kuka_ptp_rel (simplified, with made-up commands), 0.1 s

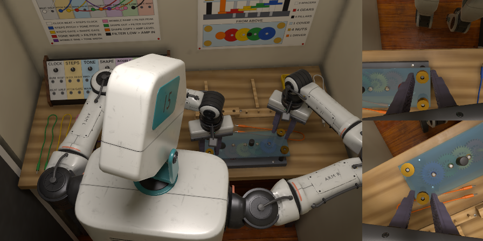R joints 107 66 -108 106 -83 87 64, 435 -348 91, -1 0 -100, 44 90 0, 36. L joints 96 -6 -91 93 96 -88 -65, 330 -111 92, 0 0 -100, -28 96 0, 37. Torso joints 364. Base. Camera -299 -128 1178, 56 10 -82, 13 -99 -3

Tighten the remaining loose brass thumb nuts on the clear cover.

R: PTP_REL {A1 -0.78, A2 -0.29, A3 0.78, A4 -0.16, A5 -0.28, A6 0.31, A7 -11.75}
L: PTP_REL {A1 0.06, A2 0.10, A3 -0.15, A4 0.05, A5 -0.05, A6 0.19, A7 11.50}
